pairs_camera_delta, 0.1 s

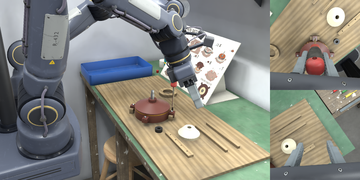R 175 24 789, 44 83 34, -8 41 -91, 52. L 144 -67 1029, 1 92 40, -45 36 -82, 33. Base. Camera 568, 0 -91 -41

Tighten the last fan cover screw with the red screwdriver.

R: position x=+0 y=+0 z=+0 rotation rx=-0.1 ry=+0.0 rz=+0.0 | L: position x=+0 y=-1 z=+0 rotation rx=-0.1 ry=-27.4 rz=-12.1 grip=-32 | base forward=+0 left=+0 turn_left=+0.0
